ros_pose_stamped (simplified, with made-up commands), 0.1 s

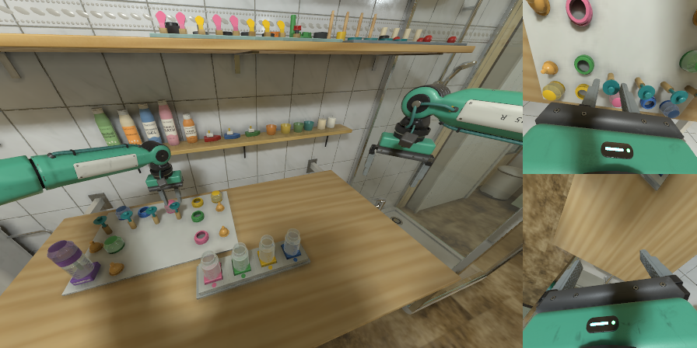R 581 -363 1168, 0 0 -100, 47 88 0, 110. L 651 365 991, -2 0 -100, -31 95 0, 38. Base. Camera 145 2 1458, 83 2 -55, 3 -100 0
right_pose: {position: {x: 0.5811, y: -0.3628, z: 1.1678}, orientation: {x: -0.242, y: -0.970, z: 0.000, w: 0.001}}
right_gripper: {position: 0.1100}
left_pose: {position: {x: 0.6507, y: 0.3650, z: 0.9907}, orientation: {x: 0.158, y: -0.987, z: 0.000, w: 0.008}}
left_gripper: {position: 0.0384}
base: {forward: 0.0000, left: 0.0000, turn_left: 0.000}

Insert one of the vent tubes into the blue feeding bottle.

right_pose: {position: {x: 0.5810, y: -0.3631, z: 1.1677}, orientation: {x: -0.242, y: -0.970, z: 0.000, w: 0.001}}
left_pose: {position: {x: 0.6663, y: 0.3773, z: 0.9895}, orientation: {x: 0.158, y: -0.987, z: -0.001, w: 0.004}}
base: {forward: 0.0003, left: 0.0000, turn_left: 0.000}
